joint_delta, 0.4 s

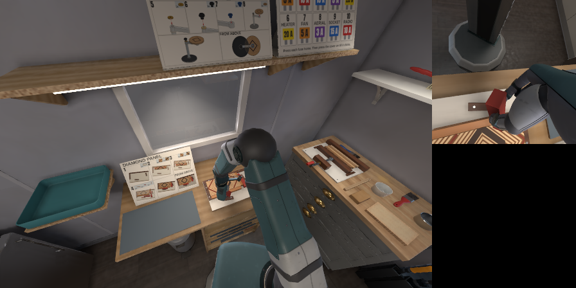R joints -36 43 114 28 -129, 422 216 146, 52 -20 -83, -81 18 -55, 11, tips 15 29 124, 16 65 125, 7 45 63. Torso joints 838. Base. Camera 20 191 942, 69 15 -70, 21 -98 0

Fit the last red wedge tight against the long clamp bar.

R587567346746356489t502511497i502488497m500500500
